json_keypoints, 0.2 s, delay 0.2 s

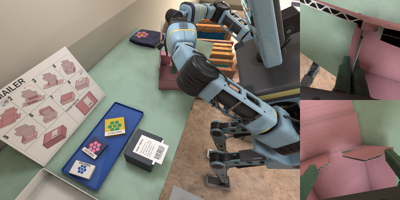R 506 -293 94, -18 -3 -98, -96 -22 18, 110. L 486 -59 131, -3 16 -99, 23 -96 -16, 2. Base. Camera 423 593 641, 19 -63 -75, -96 -27 -2
{"right": {"points": [527.4, -289.0, 211.8, 568.5, -278.8, 82.1, 443.9, -307.5, 105.5]}, "left": {"points": [490.2, -77.6, 249.6, 488.9, -69.6, 129.3, 483.9, -48.2, 132.9]}, "base": [0.0, 0.0, 0.000]}

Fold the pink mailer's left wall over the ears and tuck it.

{"right": {"points": [528.1, -290.7, 206.9, 577.4, -278.2, 80.3, 451.5, -307.3, 95.2]}, "left": {"points": [490.7, -77.3, 239.9, 489.5, -69.3, 119.8, 484.9, -50.0, 122.8]}, "base": [-0.1, 0.1, 0.000]}
